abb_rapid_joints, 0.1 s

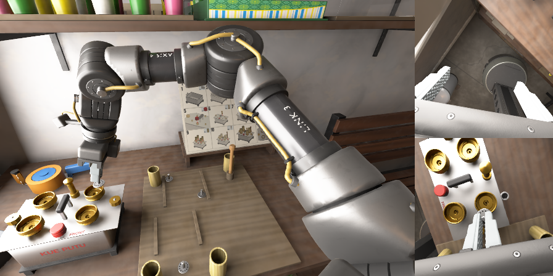R joints 117 11 -106 83 -63 24 -74, 593 -24 199, 14 28 -95, 90 -44 0, 7. L joints -9 135 30 126 -72 44 155, 361 396 281, 0 0 -100, 10 -99 0, 110. Torso joints 603. Base. Head -34 32. Camera 124 -50 542, 70 -48 -52, -56 -83 0
T_ROB_R: MoveAbsJ [117.1,10.6,-106.0,83.5,-62.9,24.1,-74.3], vmax, fine, tool0;
T_ROB_R: g_MoveTo 6.7;
T_ROB_L: MoveAbsJ [-9.0,134.6,30.0,125.8,-71.7,43.7,154.9], vmax, fine, tool0;
T_ROB_L: g_MoveTo 110.0;
Set_torso [603.3];
Set_base [0.0,0.0,0.0];
Set_head [-34.4,31.7];

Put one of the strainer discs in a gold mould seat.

T_ROB_R: MoveAbsJ [117.4,2.5,-105.2,76.7,-63.1,26.3,-74.1], vmax, fine, tool0;
T_ROB_R: g_MoveTo 0.0;
T_ROB_L: MoveAbsJ [-8.9,134.5,29.9,125.7,-71.7,43.7,154.8], vmax, fine, tool0;
